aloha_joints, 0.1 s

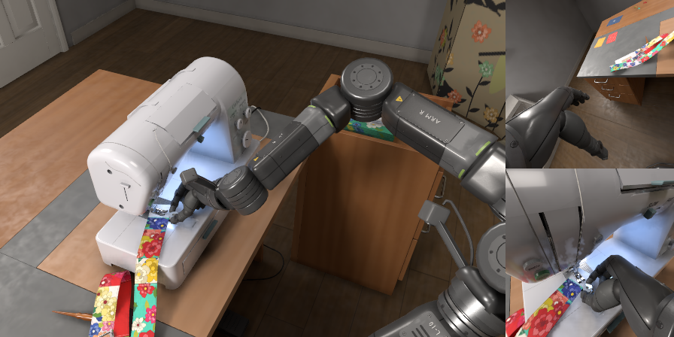R joints -52 113 38 90 44 -64 152, 568 -593 847, 60 -10 -80, -13 -99 3, 6, tips 17 32 124, 16 62 125, 6 45 63, -10 43 56, -22 42 51. L joints 122 8 -81 104 -102 100 -86, 431 -67 1033, 0 0 -100, -100 0 0, 96, tips 15 12 123, 21 -106 124, 4 -106 125, -13 -107 122, -28 -104 102. Torso joints 189. Camera 658 91 1563, -28 -70 -66, -93 36 1
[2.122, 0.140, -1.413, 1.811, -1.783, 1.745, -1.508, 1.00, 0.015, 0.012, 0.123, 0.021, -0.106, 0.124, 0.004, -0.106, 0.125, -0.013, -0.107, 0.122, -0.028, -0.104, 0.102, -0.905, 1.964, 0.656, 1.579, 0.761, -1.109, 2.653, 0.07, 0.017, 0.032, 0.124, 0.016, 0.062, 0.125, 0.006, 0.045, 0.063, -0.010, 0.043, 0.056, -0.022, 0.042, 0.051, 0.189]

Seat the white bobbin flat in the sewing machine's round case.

[2.123, 0.139, -1.413, 1.809, -1.783, 1.745, -1.509, 1.00, 0.015, 0.012, 0.123, 0.021, -0.106, 0.124, 0.004, -0.106, 0.125, -0.013, -0.107, 0.122, -0.028, -0.104, 0.102, -0.911, 1.967, 0.654, 1.575, 0.762, -1.106, 2.655, 0.00, 0.016, 0.040, 0.122, 0.017, 0.052, 0.122, 0.006, 0.045, 0.063, -0.011, 0.043, 0.056, -0.021, 0.041, 0.052, 0.189]
